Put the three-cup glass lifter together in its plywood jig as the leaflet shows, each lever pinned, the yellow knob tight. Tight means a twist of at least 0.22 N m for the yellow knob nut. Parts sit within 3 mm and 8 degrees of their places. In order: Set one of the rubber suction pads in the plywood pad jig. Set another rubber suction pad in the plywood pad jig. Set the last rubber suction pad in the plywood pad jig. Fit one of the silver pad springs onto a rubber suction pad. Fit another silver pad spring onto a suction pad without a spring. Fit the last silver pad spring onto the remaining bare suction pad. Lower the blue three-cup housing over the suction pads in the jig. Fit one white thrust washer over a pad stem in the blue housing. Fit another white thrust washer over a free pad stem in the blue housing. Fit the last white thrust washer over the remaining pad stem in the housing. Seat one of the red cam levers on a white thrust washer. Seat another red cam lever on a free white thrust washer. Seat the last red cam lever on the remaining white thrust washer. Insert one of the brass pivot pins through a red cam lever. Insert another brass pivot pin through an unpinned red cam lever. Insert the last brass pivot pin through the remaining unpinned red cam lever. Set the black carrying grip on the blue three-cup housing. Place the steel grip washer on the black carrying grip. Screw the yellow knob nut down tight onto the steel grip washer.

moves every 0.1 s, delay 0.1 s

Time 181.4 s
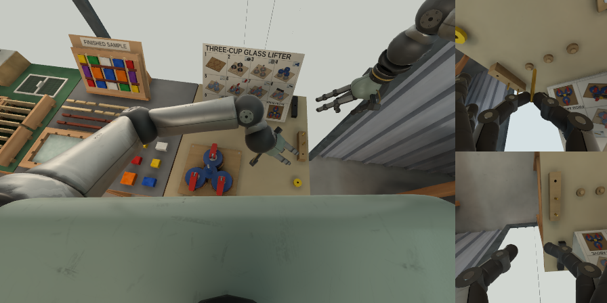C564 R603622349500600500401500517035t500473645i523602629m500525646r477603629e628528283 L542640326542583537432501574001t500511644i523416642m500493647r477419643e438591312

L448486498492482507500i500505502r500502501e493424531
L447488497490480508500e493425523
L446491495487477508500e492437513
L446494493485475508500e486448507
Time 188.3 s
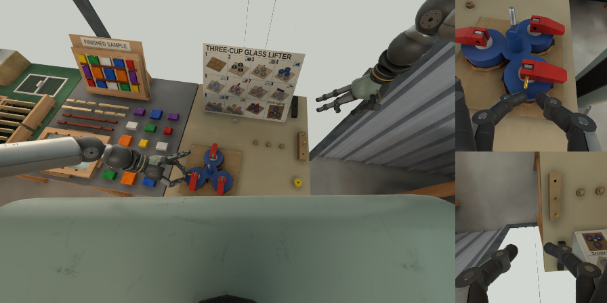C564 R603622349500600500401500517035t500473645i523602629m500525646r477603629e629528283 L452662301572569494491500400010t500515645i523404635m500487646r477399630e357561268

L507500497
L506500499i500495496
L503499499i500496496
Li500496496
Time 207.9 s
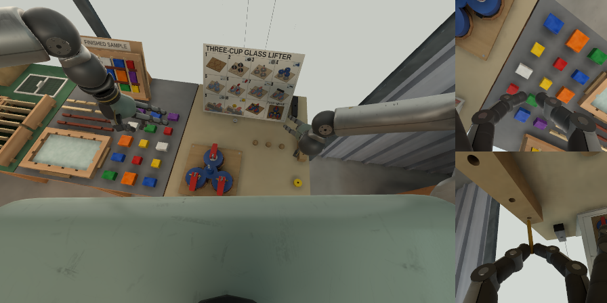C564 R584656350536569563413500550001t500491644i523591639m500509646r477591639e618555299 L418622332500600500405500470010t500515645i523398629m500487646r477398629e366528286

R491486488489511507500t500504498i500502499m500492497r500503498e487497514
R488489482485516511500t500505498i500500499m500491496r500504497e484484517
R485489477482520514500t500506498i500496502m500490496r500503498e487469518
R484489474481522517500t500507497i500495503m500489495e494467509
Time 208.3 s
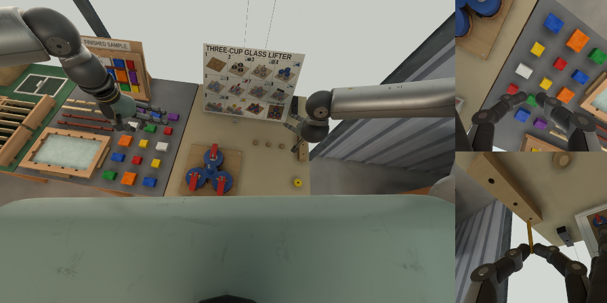C564 R579650343535583543424499564002t500490645i523589639m500509646r477590639e616552302 L418622332500600500405500470010t500515645i523398629m500487646r477398629e366527286

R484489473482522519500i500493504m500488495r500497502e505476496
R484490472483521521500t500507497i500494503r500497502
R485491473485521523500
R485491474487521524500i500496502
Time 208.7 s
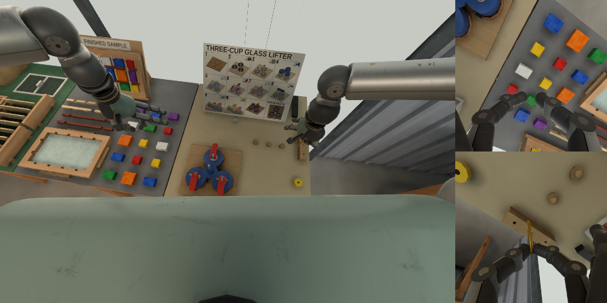C564 R573646333521597515444499583001t500491644i523583643m500509646r477589640e618542300 L418622332500600500405500470010t500515645i523398629m500487646r477398629e366527286

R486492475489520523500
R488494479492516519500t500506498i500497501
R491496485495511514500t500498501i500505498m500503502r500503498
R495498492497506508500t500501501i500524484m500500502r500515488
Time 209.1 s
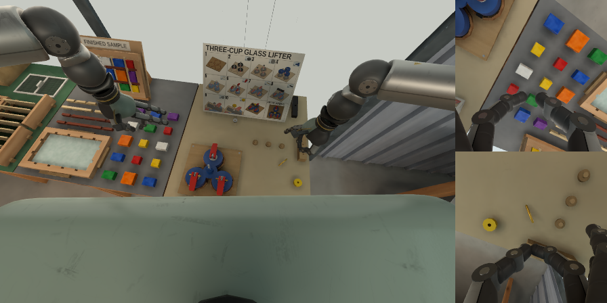C564 R566643323490599497471500596000t500492644i523579645m500506645r477588641e629543286 L418622332500600500405500470010t500515645i523398629m500487646r477398629e366527286

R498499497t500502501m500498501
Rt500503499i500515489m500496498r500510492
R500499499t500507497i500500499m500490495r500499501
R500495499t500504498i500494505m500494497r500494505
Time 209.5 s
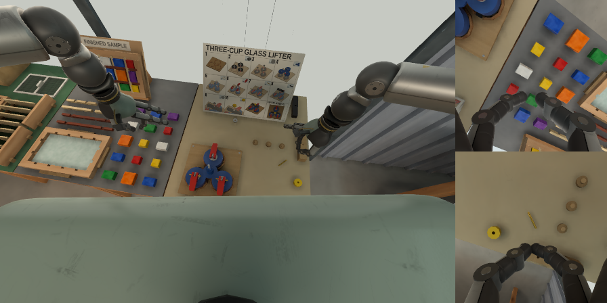C564 R565643321483598495476500597000t500492645i523601631m500507647r477601630e631544283 L418622332500600500405500470010t500515645i523398629m500487646r477398629e366527286

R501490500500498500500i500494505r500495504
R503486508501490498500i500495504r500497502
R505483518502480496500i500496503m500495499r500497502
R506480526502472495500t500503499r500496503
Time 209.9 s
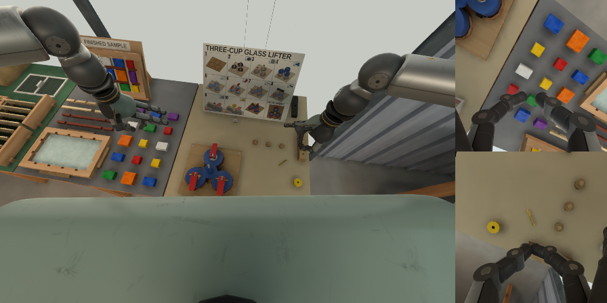C564 R565639322484599495470500595000t500493645i523595636m500506646r477596635e630542284 L418622332500600500405500470010t500515645i523398629m500487646r477398629e366527286

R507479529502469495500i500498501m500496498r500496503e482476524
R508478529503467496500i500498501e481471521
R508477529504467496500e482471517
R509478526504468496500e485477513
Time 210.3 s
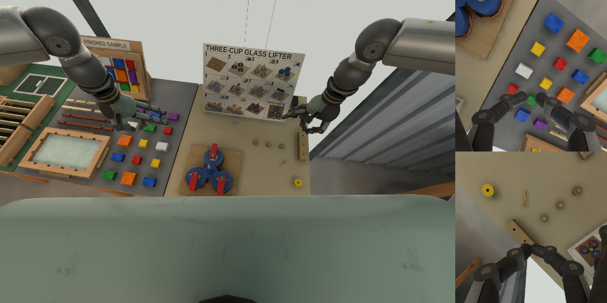C564 R569631335493600494431500572000t500492645i523591638m500507646r477592638e624533292 L418622332500600500405500470010t500515645i523398629m500487646r477398629e366527286

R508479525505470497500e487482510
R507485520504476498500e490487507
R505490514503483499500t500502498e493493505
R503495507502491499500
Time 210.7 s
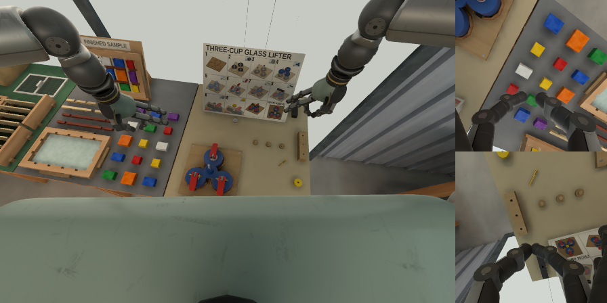C564 R573622347499600499406500533000t500493645i523591638m500507646r477592638e619525296 L418622332500600500405500470010t500515645i523398629m500487646r477398629e366527286

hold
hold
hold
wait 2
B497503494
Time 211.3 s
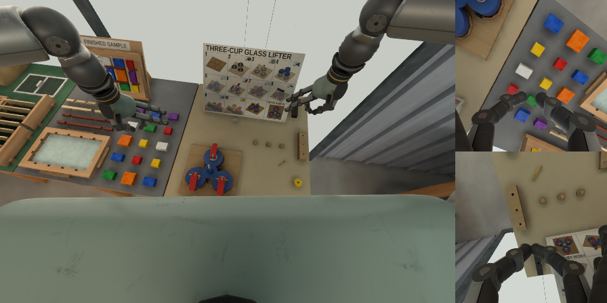C564 R573621348500600500404500528000t500492644i523591638m500507646r477592638e619524296 L418622332500600500405500470010t500515645i523398629m500487646r477398629e366527286

B493510481
B487519467
B482526455
Rm500497499 B478532444
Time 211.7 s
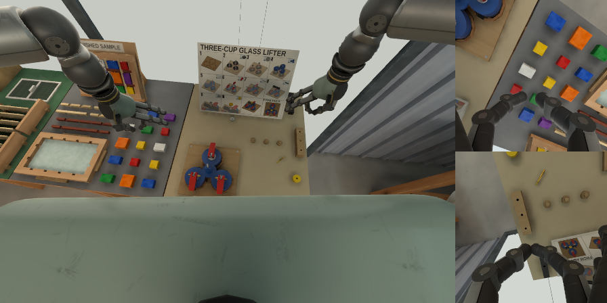C564 R573622348500600500404500528000t500492644i523591638m500507646r477592638e618524292 L418622331500600500405500470010t500515645i523398629m500487646r477398629e365527285

B475538435
Rt500502499 B474540430
B473541427
B473542426
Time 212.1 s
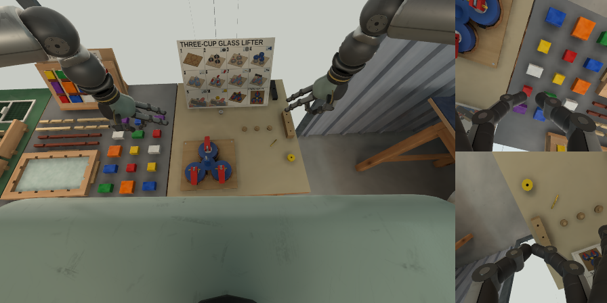C564 R573621348500600500404500528000t500492644i523591638m500507646r477592638e618524291 L418621332500600500405500470010t500515645i523398629m500487646r477398629e365527288

B475540430
B477536437
B480530446
B483525455
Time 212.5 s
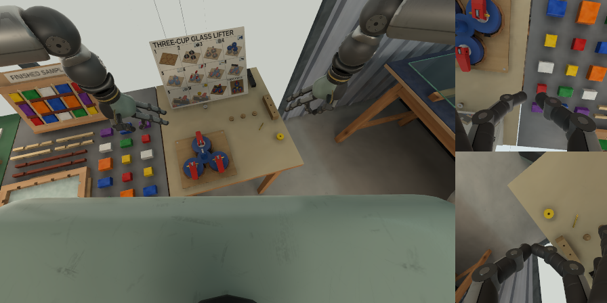C564 R573621348500600500404500528000t500492644i523591638m500507646r477591638e619524293 L418622332500600500405500470010t500515645i523398629m500487646r477398629e366527288

R501500500 B488517470
B494509484
hold
hold
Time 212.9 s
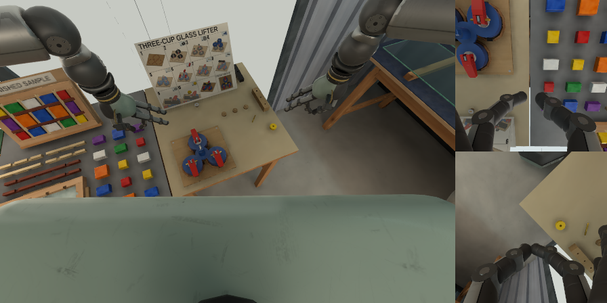C564 R573621349500600501404500528000t500492644i523591638m500507646r477591638e619524297 L419622333500600500405500470010t500515645i523398629m500487646r477398629e367527287

hold
hold
hold
hold
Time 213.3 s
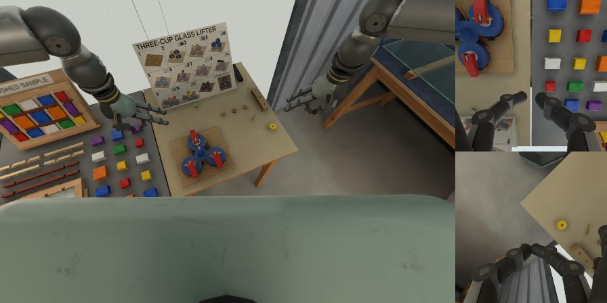C564 R573622348500600500404500528000t500492644i523591638m500507646r477591638e618524295 L418622332500600500405500470010t500515645i523398629m500487646r477398629e366527285

hold
hold
hold
hold
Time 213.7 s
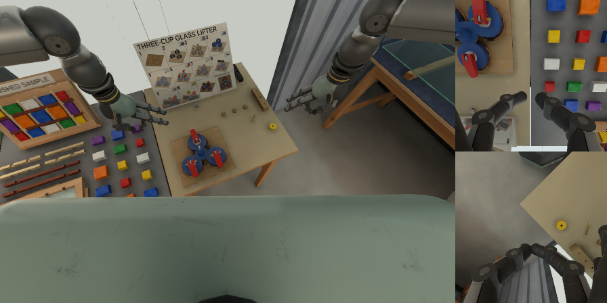C564 R573621348500600500404500528000t500492644i523591638m500507646r477591638e619524296 L418622332500600500405500470010t500515645i523398629m500487646r477398629e366527286

Rt500499501i500501500m500500501
Rt500486505i500504498m500517505r500503498
Rt500458508i500507495m500533507r500507494
Rt500440502i500508494m500556502r500510492
